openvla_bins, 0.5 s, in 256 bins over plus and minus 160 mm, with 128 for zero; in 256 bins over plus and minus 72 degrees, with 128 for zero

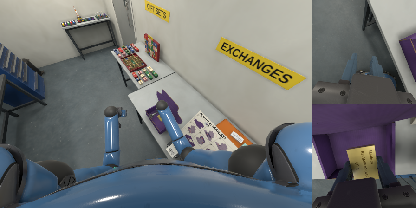R 53 102 863, 7 40 91, 58 73 -36, 55. L -263 82 837, 1 15 99, 100 2 -1, 30. Base. Camera 927, 0 -55 -84

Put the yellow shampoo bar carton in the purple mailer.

125 115 163 119 134 129 147 128 128 128 128 128 128 81 128 128 128
